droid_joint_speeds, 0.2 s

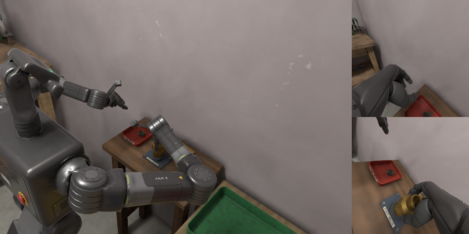R joints 75 36 -85 107 50 -63 49, 486 -58 95, 0 0 -100, 88 48 0, 48, tips 15 14 124, 24 77 125, 6 78 125, -10 42 56, -22 42 51. L joints 74 44 -82 124 25 -102 151, 503 182 177, 60 -28 -75, -42 -91 0, 15, tips 14 -26 124, 15 -68 126, 7 -43 74, -10 -40 66, -21 -39 60. Torso joints 352. Base. Camera -246 -673 1040, 63 46 -63, 64 -77 8

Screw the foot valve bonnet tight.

[-0.08, -0.52, 0.04, -0.01, -0.66, -1.52, 2.09, 0.66, 0.000, 0.000, 0.000, 0.000, 0.000, 0.000, 0.000, 0.000, 0.000, 0.000, 0.000, 0.000, 0.000, 0.000, 0.000, 0.00, 0.00, 0.00, 0.00, 0.00, 0.00, 0.00, 0.85, 0.000, 0.000, 0.000, 0.000, 0.000, 0.000, 0.000, 0.000, 0.000, 0.000, 0.000, 0.000, 0.000, 0.000, 0.000, -0.001, 0.000, 0.000, 0.00]
